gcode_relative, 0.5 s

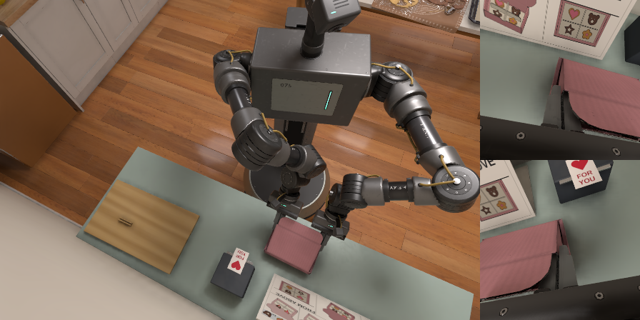R 505 -36 105, 63 -19 -76, -32 -95 -3, 1. L 551 116 103, 62 -19 -76, -27 -96 2, 1. Base. Camera 768 -51 1181, -42 -13 -90, -16 98 -7

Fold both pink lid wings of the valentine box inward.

T1 G91 G1 X-1.2 Y0.9 Z-1.1 A-0.6 B-1.0 C0.2 S0.8
T2 G91 G1 X-1.1 Y0.4 Z-2.0 A-0.1 B-1.2 C-0.2 S0.7
